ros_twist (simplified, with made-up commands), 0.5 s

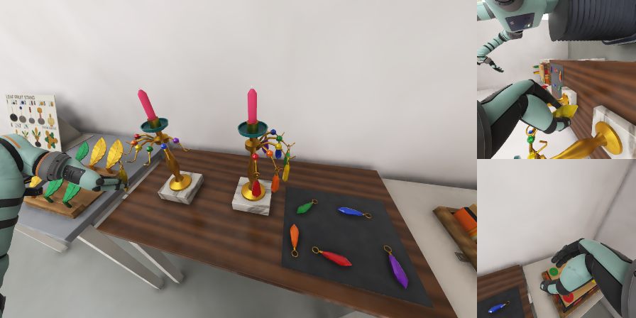R 409 -399 481, 45 35 -82, 62 -78 0, 36, tips 12 15 105, 18 63 106, 4 64 106. L 412 423 205, 65 -20 -73, 28 96 -1, 11, tips 13 -22 105, 13 -53 105, 5 -38 53. Base. Head 15 25. Camera 216 25 506, 74 24 -63, 26 -96 -7

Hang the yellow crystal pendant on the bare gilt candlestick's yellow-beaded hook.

right_twist: {linear: {x: 0.000, y: -0.001, z: 0.000}, angular: {x: 0.00, y: 0.00, z: 0.00}}
right_gripper: {position: 0.036}
right_thumb: {thumb_x: 0.000, thumb_y: 0.000, thumb_z: 0.000}
right_index: {index_x: 0.000, index_y: 0.000, index_z: 0.000}
right_middle: {middle_x: 0.000, middle_y: 0.000, middle_z: 0.000}
left_twist: {linear: {x: 0.023, y: 0.018, z: -0.006}, angular: {x: -0.02, y: -0.06, z: 0.01}}
left_gripper: {position: 0.000}
left_thumb: {thumb_x: 0.002, thumb_y: 0.013, thumb_z: 0.004}
left_index: {index_x: -0.002, index_y: -0.012, index_z: 0.006}
left_middle: {middle_x: 0.000, middle_y: 0.000, middle_z: 0.000}
cmd_vel: {linear: {x: 0.000, y: 0.000}, angular: {z: 0.000}}
head: {pan: 0.00, tilt: 0.00}
